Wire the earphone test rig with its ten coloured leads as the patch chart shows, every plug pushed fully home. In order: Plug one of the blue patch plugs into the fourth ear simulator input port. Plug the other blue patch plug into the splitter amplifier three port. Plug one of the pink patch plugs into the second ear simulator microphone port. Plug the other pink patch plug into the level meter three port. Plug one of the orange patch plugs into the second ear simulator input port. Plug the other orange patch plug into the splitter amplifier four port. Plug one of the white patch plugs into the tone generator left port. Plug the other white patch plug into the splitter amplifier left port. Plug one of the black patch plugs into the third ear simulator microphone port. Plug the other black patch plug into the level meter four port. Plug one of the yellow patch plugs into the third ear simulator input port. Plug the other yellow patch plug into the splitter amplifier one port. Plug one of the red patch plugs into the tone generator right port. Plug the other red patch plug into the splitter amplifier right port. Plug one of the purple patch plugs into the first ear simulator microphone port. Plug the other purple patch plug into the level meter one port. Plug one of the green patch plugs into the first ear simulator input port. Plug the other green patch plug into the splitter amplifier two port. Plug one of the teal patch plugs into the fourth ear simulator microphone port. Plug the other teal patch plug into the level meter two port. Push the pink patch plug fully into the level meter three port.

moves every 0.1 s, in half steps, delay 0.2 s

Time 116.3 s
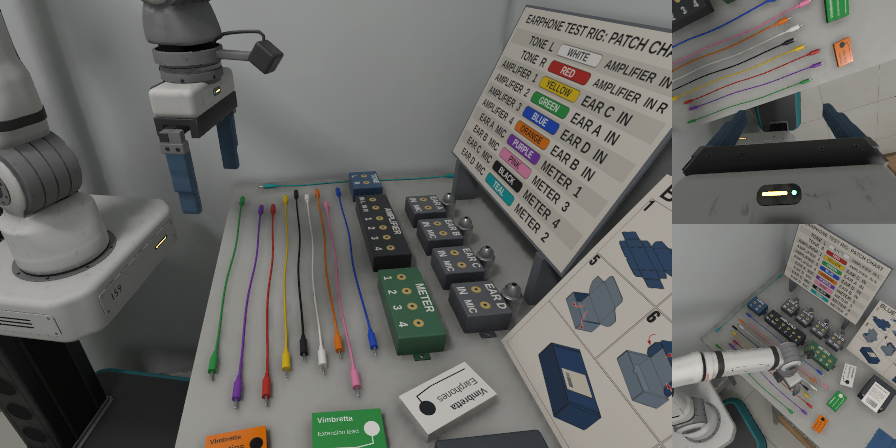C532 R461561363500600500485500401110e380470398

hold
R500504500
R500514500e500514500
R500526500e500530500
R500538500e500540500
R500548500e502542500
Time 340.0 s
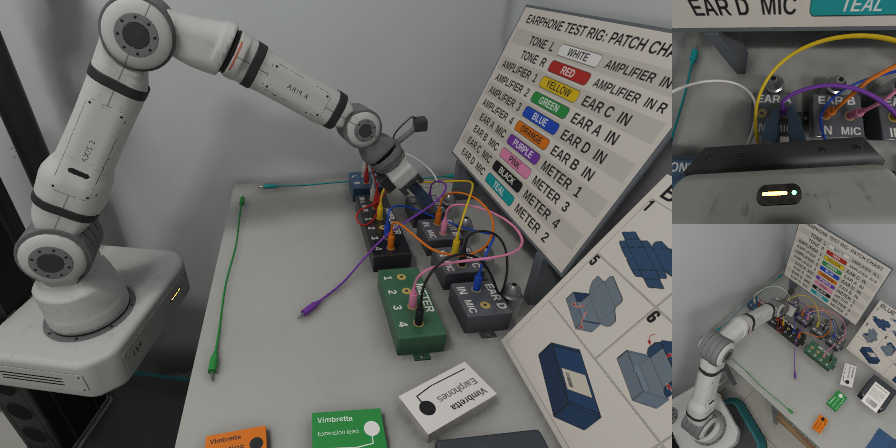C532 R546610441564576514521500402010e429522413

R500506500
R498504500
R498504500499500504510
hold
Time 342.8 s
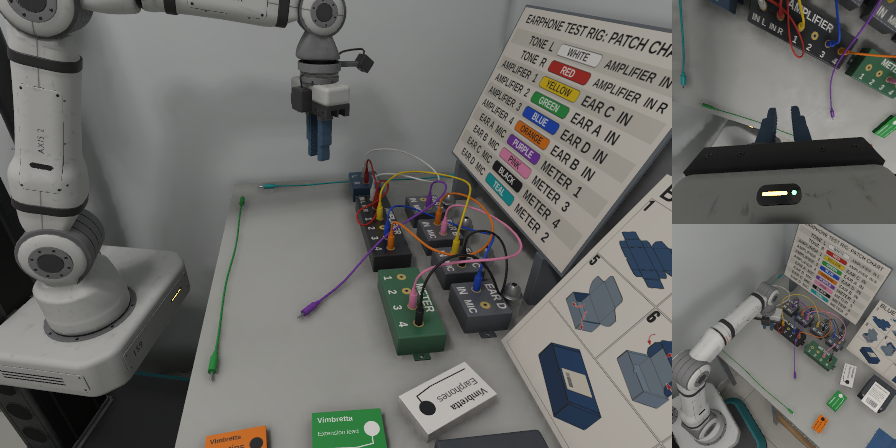C532 R488576422493600494559500419020e401509405

R464510458477482527500
R484522458475482527500
R505534460474482525500
R522542463474482523500
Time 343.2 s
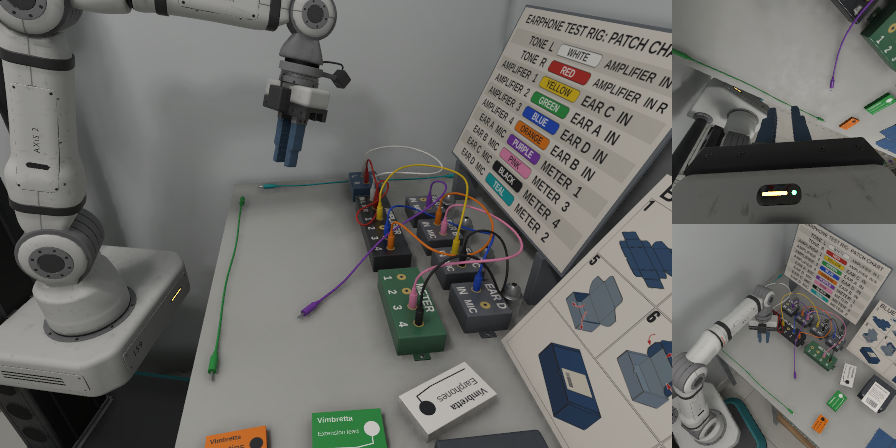C532 R475576412474593473571500430020e401509406

R542552462472480524500
R556560463472480522500
R561562466473482519500
R555556467474484515500
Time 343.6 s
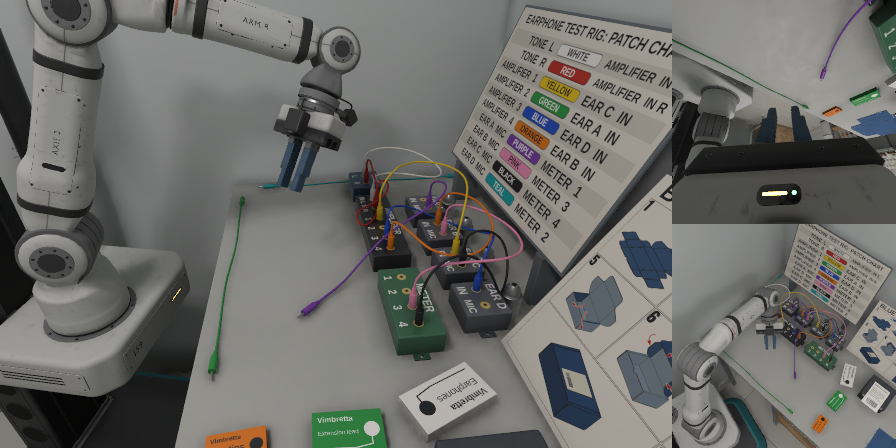C532 R481587404464580451581500441020e418516410

R544544473480488512500
R531530482485490507500
R517514491493494503500
hold
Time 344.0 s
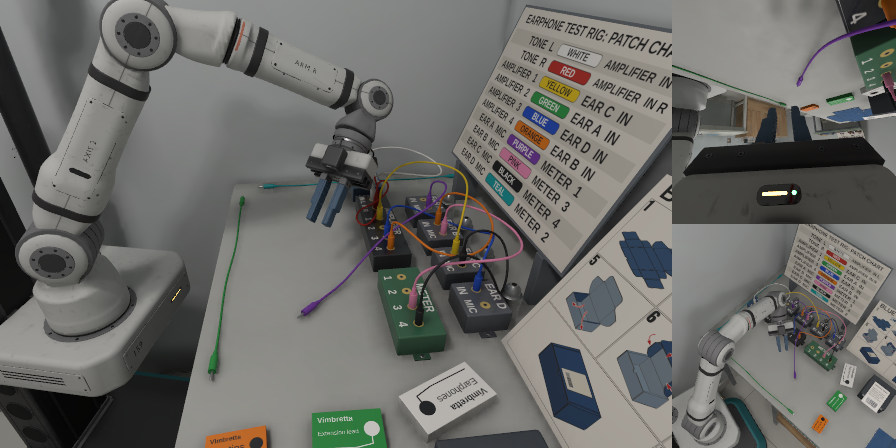C532 R491597398462567437586501449020e430522413

hold
hold
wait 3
R499512482504506497500
R497526462509514492500
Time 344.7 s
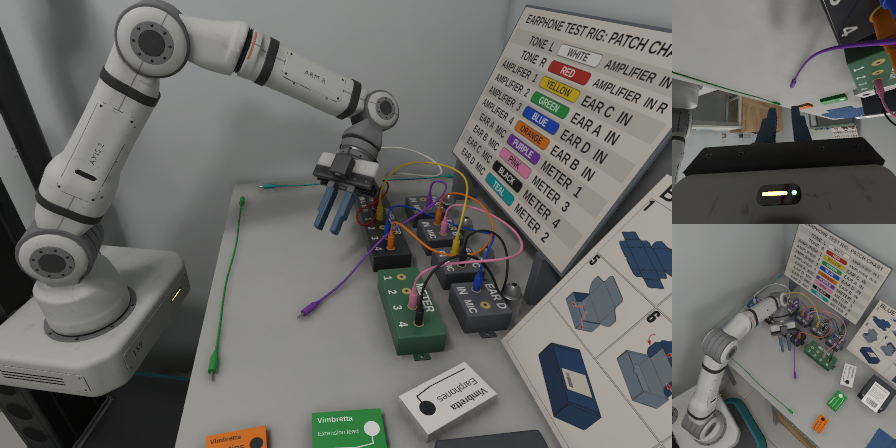C532 R493599397463564433587500451020e432524414

R495542440514520489500
R493550430518522486500
R485556432514520489500
R479556443509514492500
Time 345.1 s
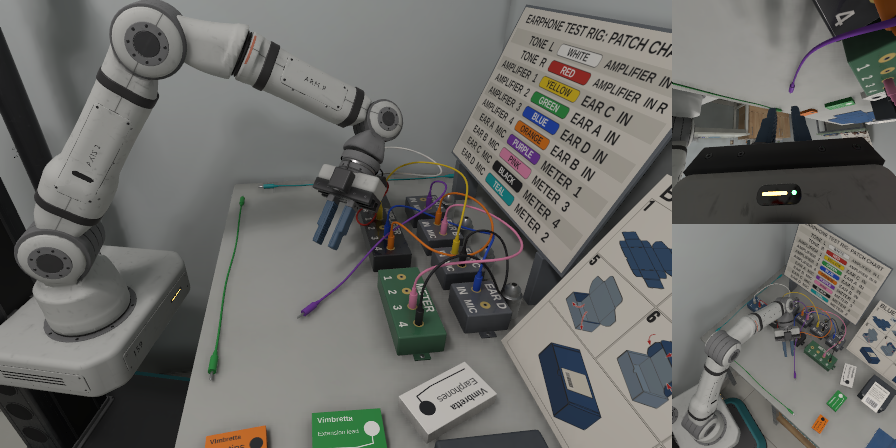C532 R493604390460570441582499443020e433524409

R478552457
R480544469502502498500
R485534483
R490526492
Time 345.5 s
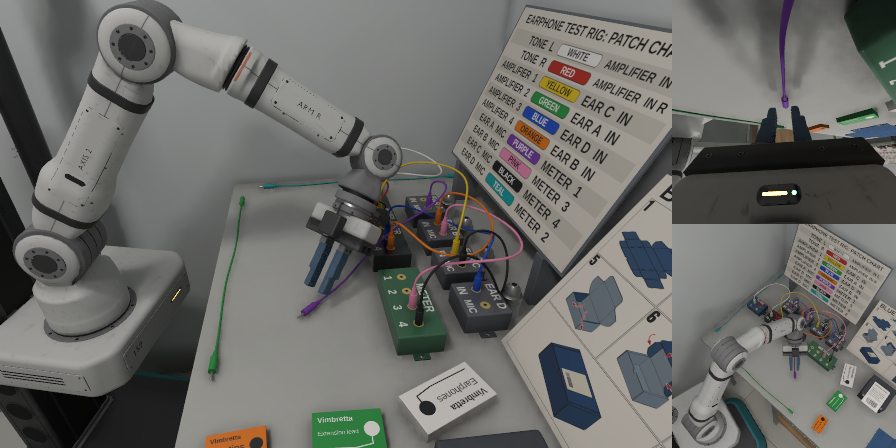C532 R489616377458576451576499435020e433524402

R497514496
hold
R500504500500498500480
hold
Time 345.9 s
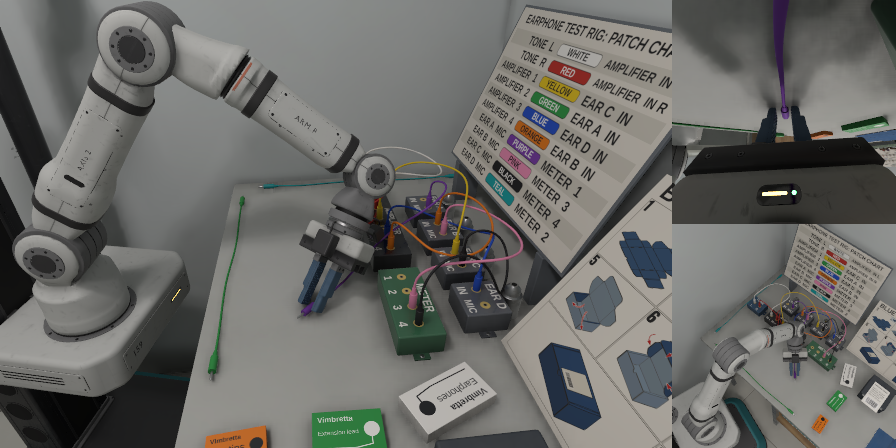C532 R487621374458577451576499434021e434524401

R500504498500500500500
hold
hold
hold
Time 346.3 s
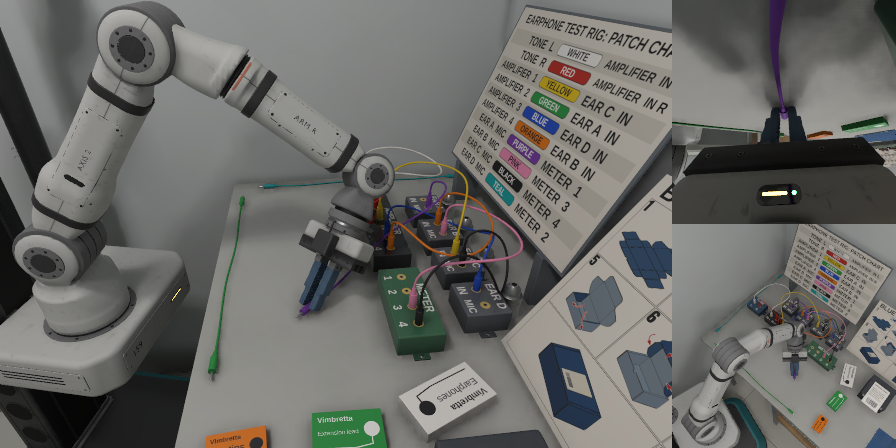C532 R487621374458577451576499435010e434524401

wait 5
R504488501505502495500
R509470502510504490500
R509458502517508485500
R511458502523510479500
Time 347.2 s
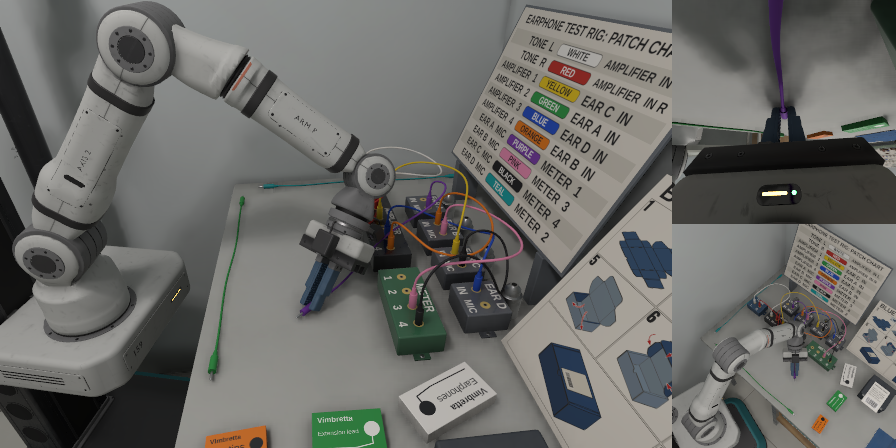C532 R488620374459579453575499434010e431523400

R513464502524512477500
R513468504524512475500
R517472505523512473500
R519472505523512473500
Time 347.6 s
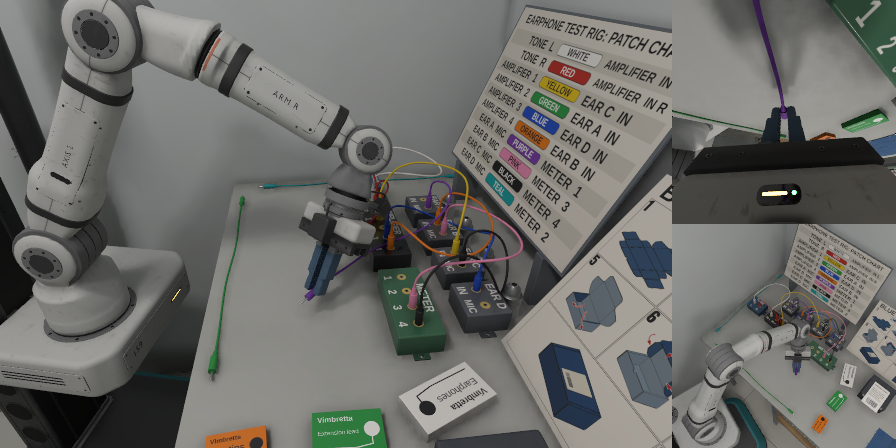C532 R490612375468589468570500429010e425519397

R523474506523512473500
R525478505523512471500
R526480507521512472500
R528480507521512472500
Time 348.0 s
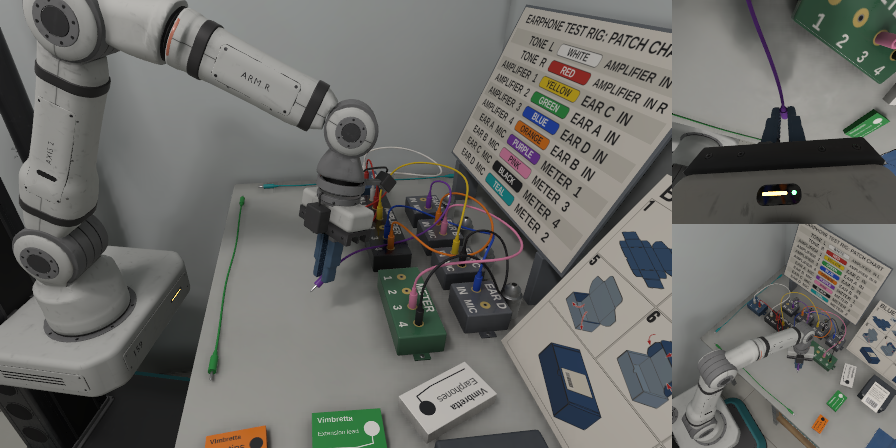C532 R495606376487598489562500422010e415514394

R530480507521510470500
R530480509521512470500
R528480509519512470500
R530482509519512470500
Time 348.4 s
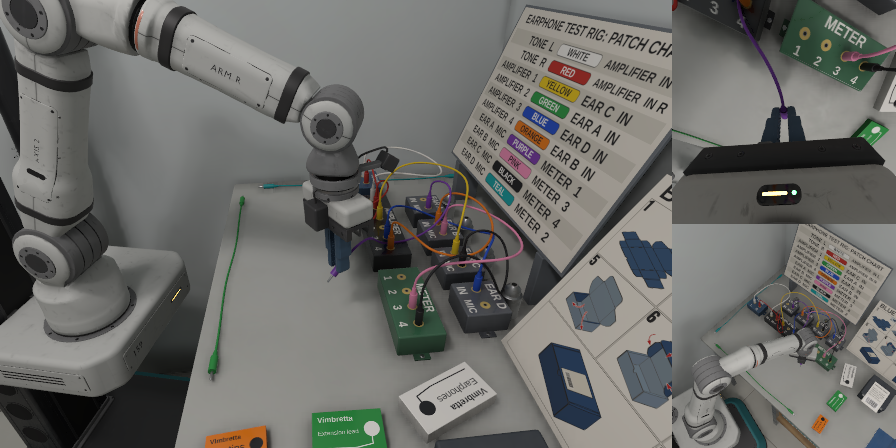C532 R501601378508600505555499417010e409512392

R528482507518512468500
R530480507516512468500
R530480507516512468500
R530482509516512466500
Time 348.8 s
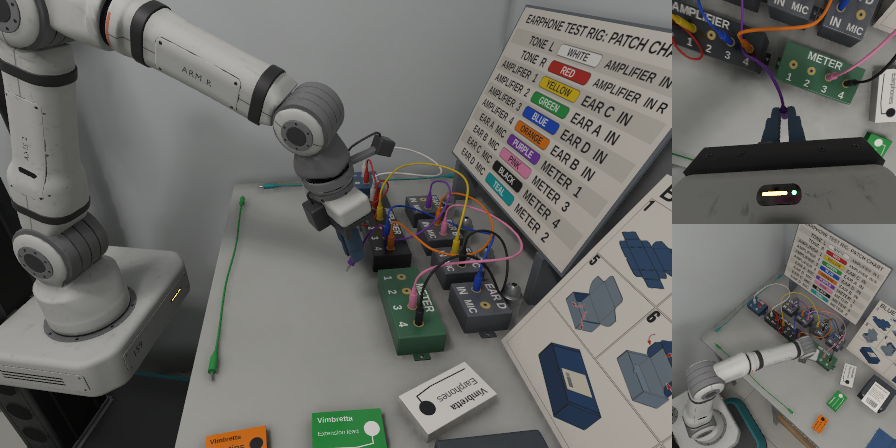C532 R507598379528595515548500412010e405510392

R528484509514512467500
R528486509514510467500
R528496509514510467500
R526506509512512467500
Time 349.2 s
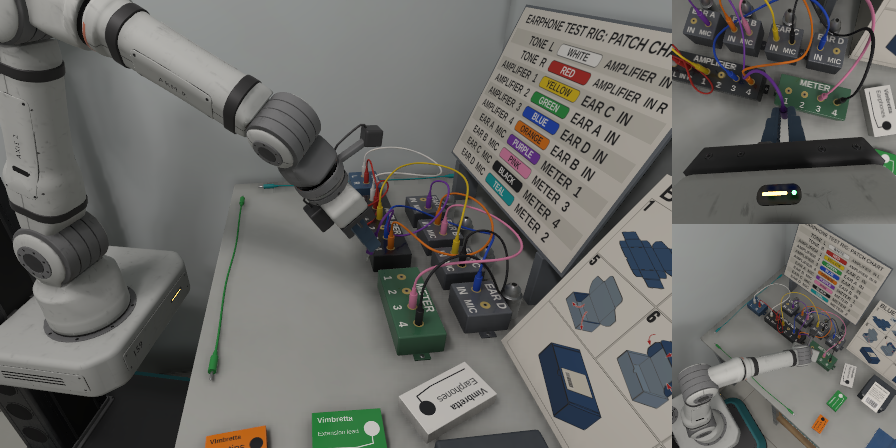C532 R514594381554581522539500408010e399509392

R528520509509510474500
R532532508505506483500
R532536508502502491500
R526530509
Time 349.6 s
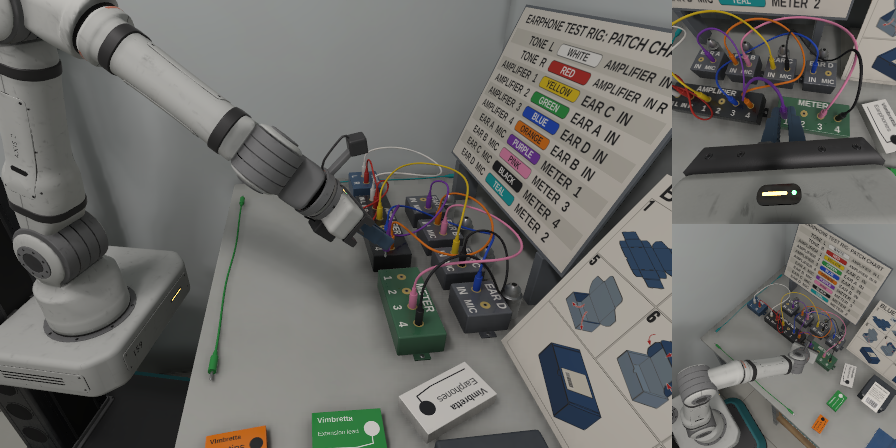C532 R520596383571566524532500405010e402510392

R515516505
hold
hold
hold
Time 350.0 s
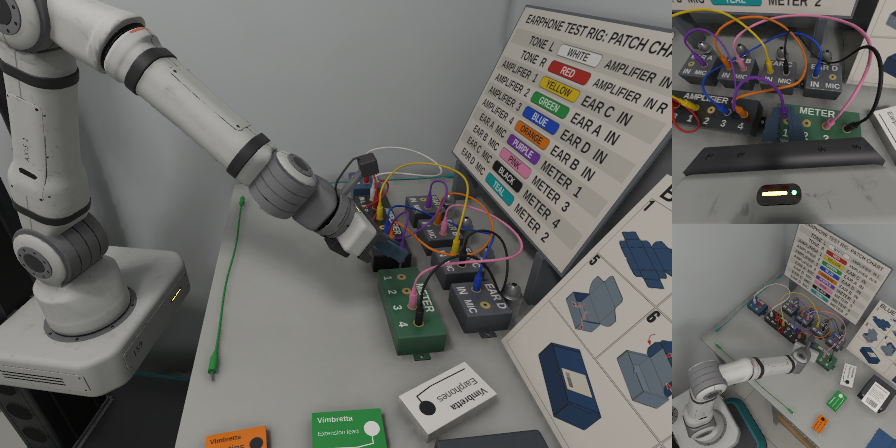C532 R524602384572565524531500405010e407511391

hold
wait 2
R502510498
R503518495
R503520495
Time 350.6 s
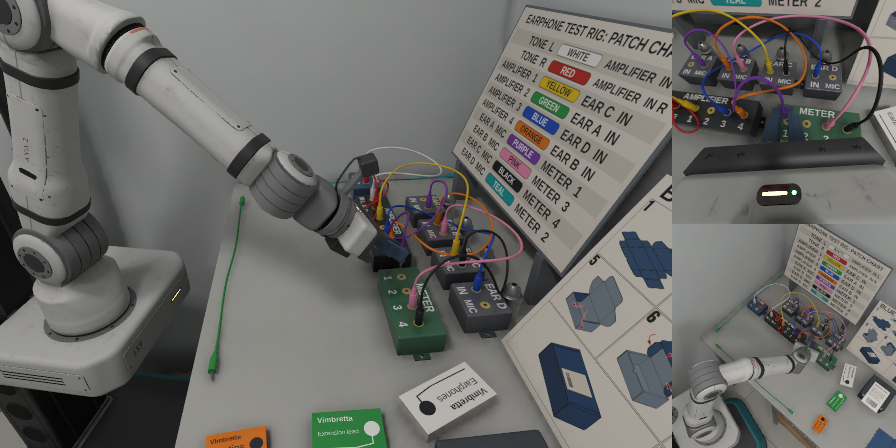C532 R524602384573565524531500405010e407511391

R500514498
R500514500
R500516500
hold
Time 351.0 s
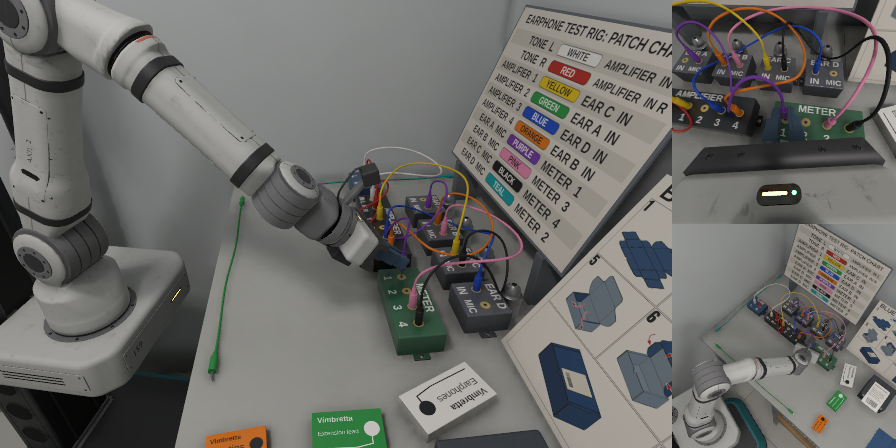C532 R525605383572565524531500405010e409512390

hold
hold
R500512500
R500518500
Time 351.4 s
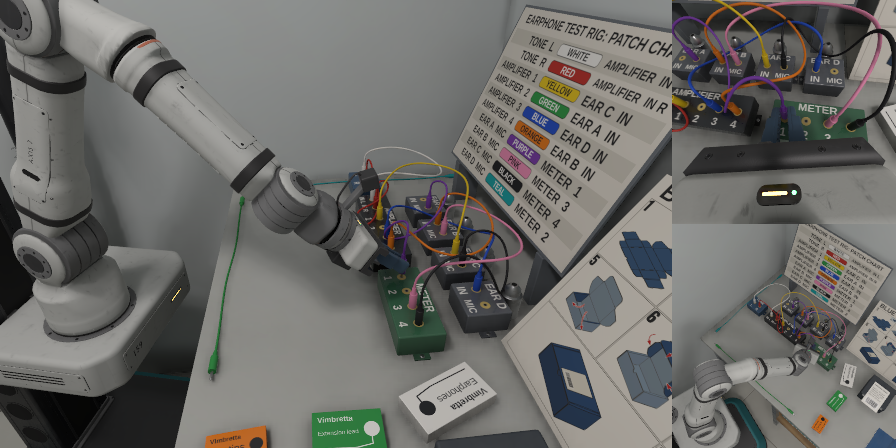C532 R525607383573564524531499405010e410512390

R500522500
R500524500
R500530500
R500530500
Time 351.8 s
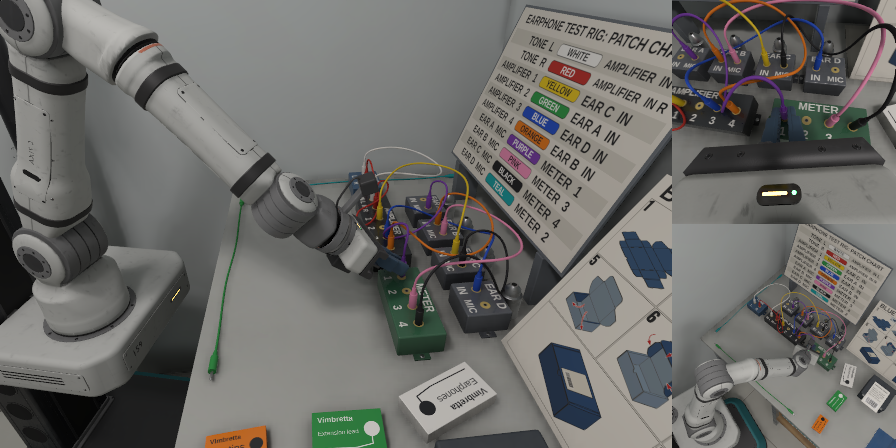C532 R525609383573563524531499405010e412513389

R500526500
hold
hold
R500514500
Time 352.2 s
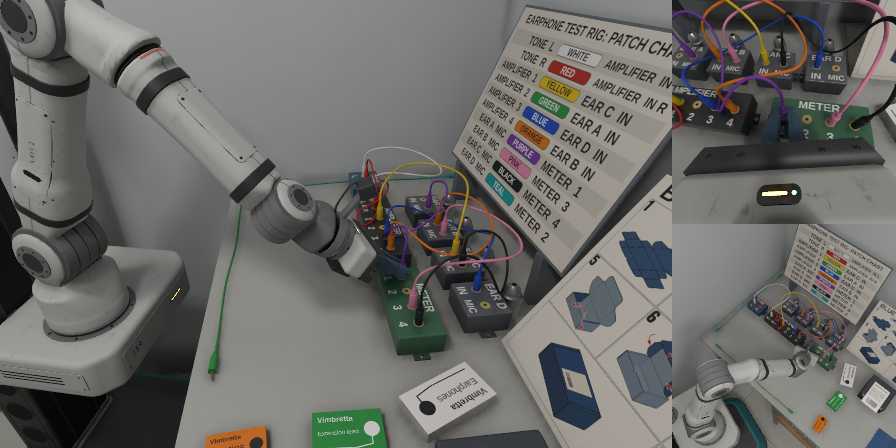C532 R525610383574562524531500405010e412513389

R500502500
R500500500
R500500500498502502510
hold
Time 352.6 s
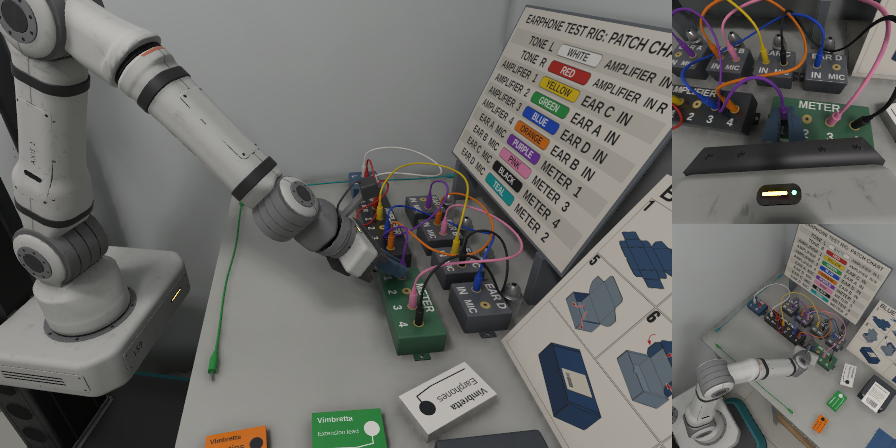C532 R525610383573565524531500405010e412513389

R500500500500500500500
hold
hold
hold
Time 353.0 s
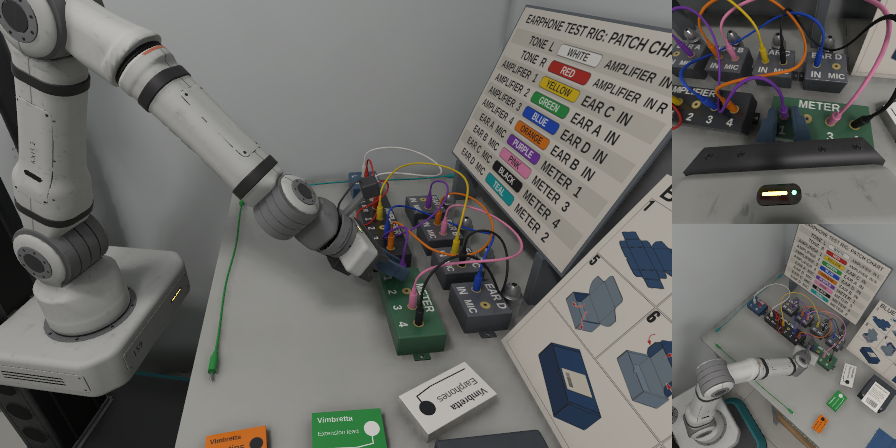C532 R525610383573565523531500405020e412513389

R483484495500502502500
R464472493499506506500
R455472500496514513500
R461484511495520519500
R470492516495520519500
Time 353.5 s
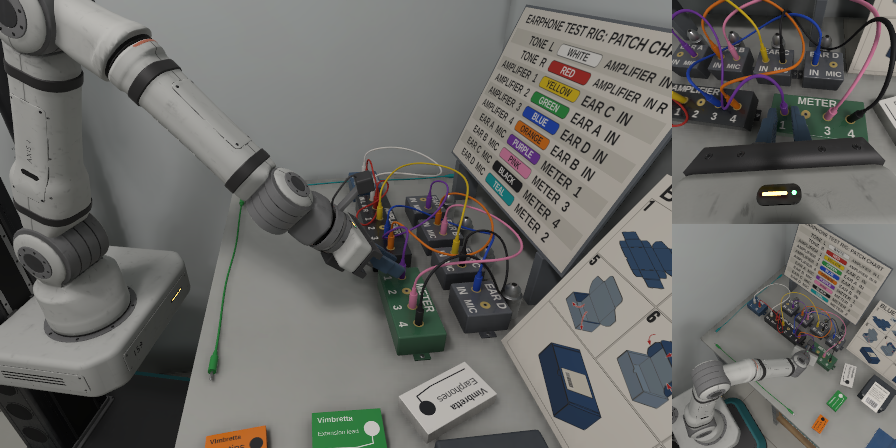C532 R520606382571567521528500404020e404510392

R477496517497516517500
R479502518499514514500
R479502518499514514500
R479502516499514514500
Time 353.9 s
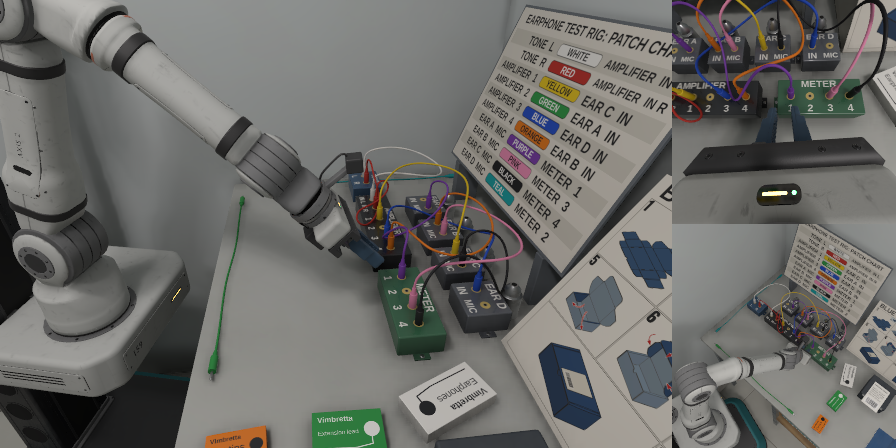C532 R514604386564576510515500401020e398508395

R481500516499514514500
R481500518498516513500
R477500521499516514500
R470502526502520520500
